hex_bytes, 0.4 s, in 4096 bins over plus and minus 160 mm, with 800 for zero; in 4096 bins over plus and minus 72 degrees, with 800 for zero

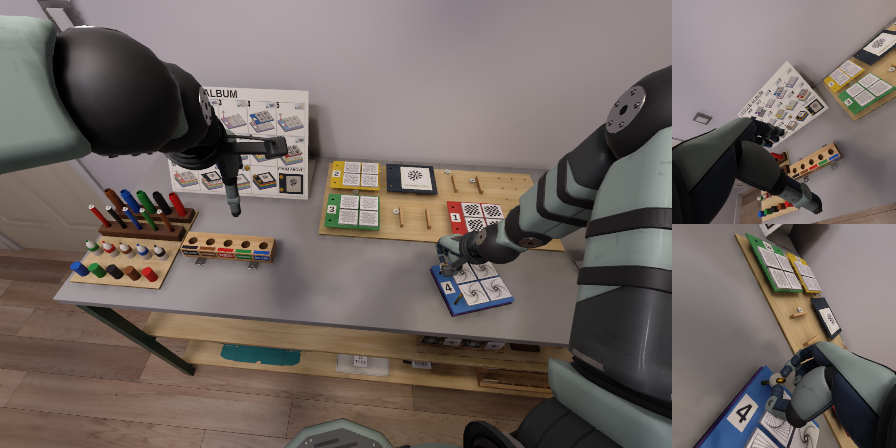R 257 609 370, 5 99 -13, -21 13 97, 5, tips 14 25 90, 16 50 91, 5 36 55, -9 32 49. L -148 305 323, 0 100 0, 21 0 -98, 81, tips 13 10 103, 18 -89 104, 3 -89 105, -11 -90 102. Base. Camera 1457, 0 77 63, 100 0 0

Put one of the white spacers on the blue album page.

7FC8289308027FA801F9B8008008008008008008008008008008008008017FC802800800800000800800800800800800800800800800800800800800800
